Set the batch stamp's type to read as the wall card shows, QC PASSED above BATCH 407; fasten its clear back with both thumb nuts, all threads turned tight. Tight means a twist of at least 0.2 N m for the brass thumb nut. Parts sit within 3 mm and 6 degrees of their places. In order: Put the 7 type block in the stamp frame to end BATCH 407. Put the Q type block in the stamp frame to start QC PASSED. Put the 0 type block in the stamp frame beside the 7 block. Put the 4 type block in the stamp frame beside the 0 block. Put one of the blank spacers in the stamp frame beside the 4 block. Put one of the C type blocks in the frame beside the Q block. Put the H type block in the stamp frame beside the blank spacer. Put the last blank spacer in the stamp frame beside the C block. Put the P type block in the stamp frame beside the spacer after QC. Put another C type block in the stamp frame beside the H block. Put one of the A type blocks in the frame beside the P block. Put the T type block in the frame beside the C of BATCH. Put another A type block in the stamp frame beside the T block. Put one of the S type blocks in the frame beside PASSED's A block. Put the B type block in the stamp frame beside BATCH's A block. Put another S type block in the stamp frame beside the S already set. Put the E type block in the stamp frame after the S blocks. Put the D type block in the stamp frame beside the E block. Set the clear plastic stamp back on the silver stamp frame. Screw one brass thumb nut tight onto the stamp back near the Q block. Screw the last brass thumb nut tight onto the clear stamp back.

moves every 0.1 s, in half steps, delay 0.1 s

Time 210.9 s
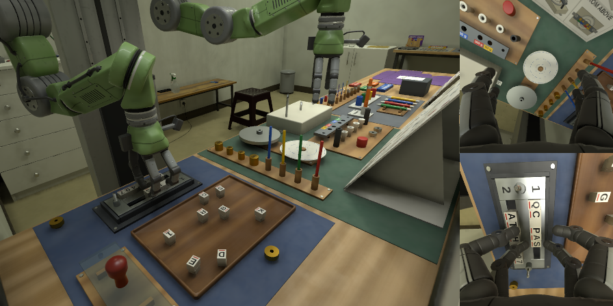C527 R457585373501600500571500430045t518469631i518531630m482519648r482479647e390540407 L562547422500600500474500403126t518574647i518426647m482426647r482574647e496506455

Rr500503501
Rm500501500r500501500
R498498500m500501499r500498499
R498488500m500502499r500497499
R498476500r500497499
R502466498
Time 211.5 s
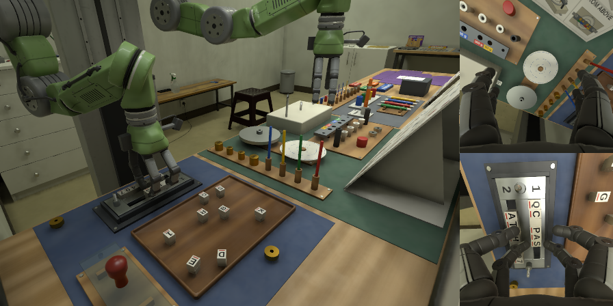C527 R457584373501600500571500430045t518469631i518531630m482520647r482480648e390540407 L562547422500600500474500403126t518574647i518426647m482426647r482574647e496506455

R510462496
R532470489500498500500
R557484480500496500500
R583492469500496500500
R601496461500494500500
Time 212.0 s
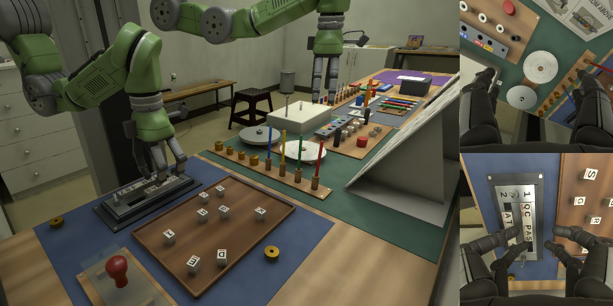C527 R463577370501600500572500431045t518469631i518531630m482521647r482479647e398538403 L562547422500600500474500403126t518574647i518426647m482426647r482574647e496506455

R609500458500494500500
R609504460500494500500
R601508463
R585512469498496498500
R557514478
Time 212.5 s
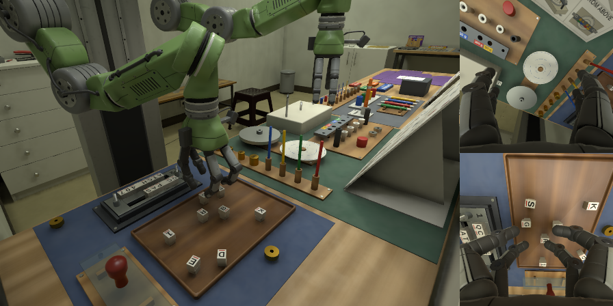C527 R490578360499600501575501434045t518469631i518531630m482521647r482479647e423533391 L562547422500600500474500403126t518574647i518426647m482426647r482574647e496506455

R532514487500498496500
R512512494
R500508498
hold
hold
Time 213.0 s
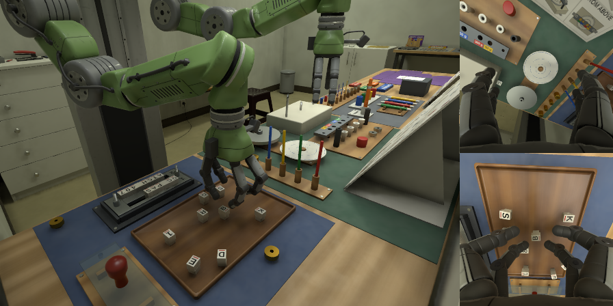C527 R499581357500600501576501435045t518469631i518531630m482521647r482479647e430530388 L562547422500600500474500403126t518574647i518426647m482426647r482574647e496506455

R498500500
hold
R498500502
R498510502
R498520504
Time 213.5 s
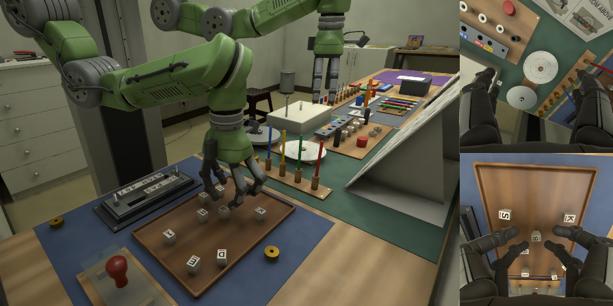C527 R499582357500600500576500435045t518469631i518531630m482521647r482479647e429530388 L562547422500600500474500403126t518574647i518426647m482426647r482574647e496506455

R498524502498498500500
R498522500
R498514500500500500500
hold
hold
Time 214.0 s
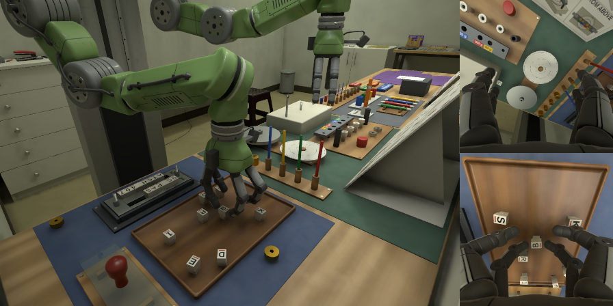C527 R499587357500600500577500436045t518469631i518531630m482521647r482479647e429530389 L562547422500600500474500403126t518574647i518426647m482426647r482574647e496506455

hold
Rm500496501r500504501
hold
Rm500496501r500504501
Rm500495500r500505500
Rm500494499r500506499
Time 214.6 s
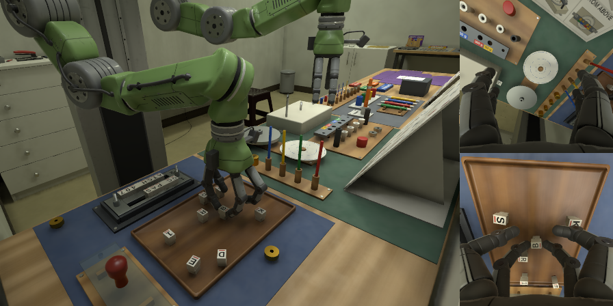C527 R499587357500600500577500436045t518469631i518531630m482517648r482482648e429530389 L562547422500600500474500403126t518574647i518426647m482426647r482574647e496506455

Rm500494499r500507499
Rm500493499r500507499
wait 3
R496486500
R496470502
R496452504500496500500
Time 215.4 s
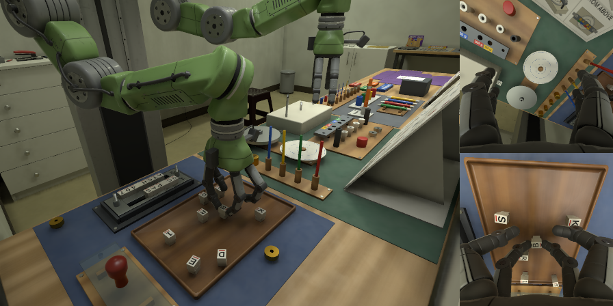C527 R499585357500600500577500436045t518469631i518531630m482515649r482484649e429530389 L562547422500600500474500403126t518574647i518426647m482426647r482574647e496506455

R490444508500486500500
R477446517500464498500
R463460529502438498500
R449478540504414498500
R440492544504398498500
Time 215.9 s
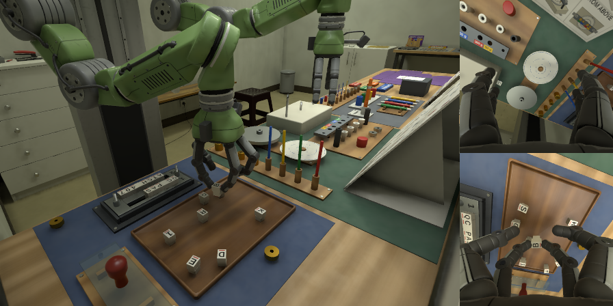C527 R494573361502600501593499463045t518469631i518531630m482515649r482484649e426531391 L562547422500600500474500403126t518574647i518426647m482426647r482574647e496506455

R434500544504390498500
R435500542506388498500
R437500538506388500500
R439500536506388500500
R441500534506388502500
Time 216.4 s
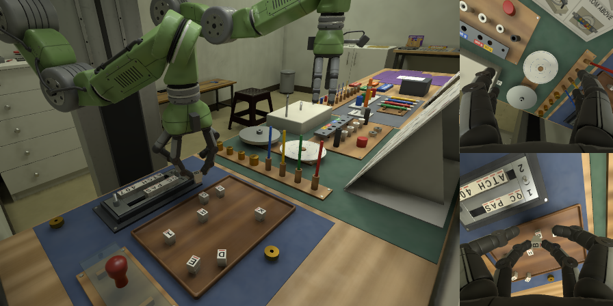C527 R478573372501600506583496555045t518469631i518531630m482515649r482484649e412534397 L562547422500600500474500403126t518574647i518426647m482426647r482574647e496506455

R443500532506388504500
R447500530506386504500
R451500528506386504500
R453500528504388506500
R457500529504392506500
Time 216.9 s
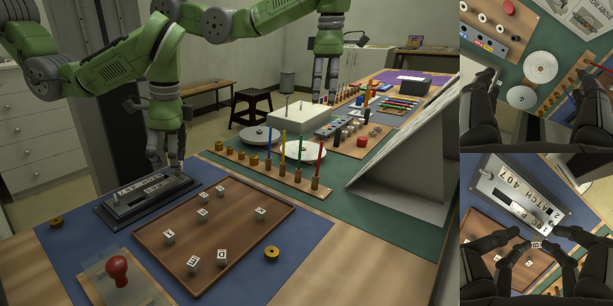C527 R465573380491599507499493600045t518469631i518531630m482515649r482484649e401529402 L562547422500600500474500403126t518574647i518426647m482426647r482574647e496506455

R463500529502398506500
R469500525502412506500
R479504519502438504500
R488510512502464502500
R494522504500484500500
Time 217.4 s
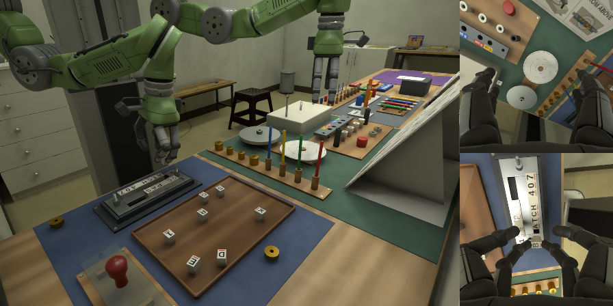C527 R457573386484599499432490573045t518469631i518531630m482515649r482484649e394524405 L562547422500600500474500403126t518574647i518426647m482426647r482574647e496506455

R498532502
R498534500
R498526502
R498514500
hold
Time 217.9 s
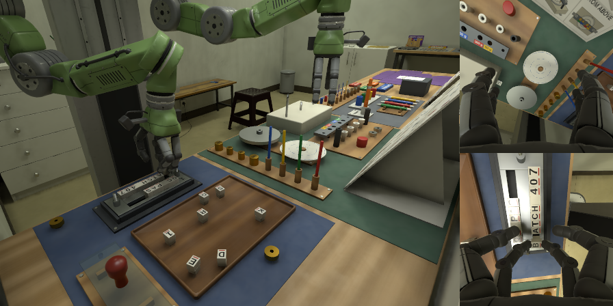C527 R457581386484599499429490570045t518469631i518531630m482515649r482484649e392527405 L562547422500600500474500403126t518574647i518426647m482426647r482574647e496506455

hold
hold
R494500500
R492502496
R492506496
R494506498
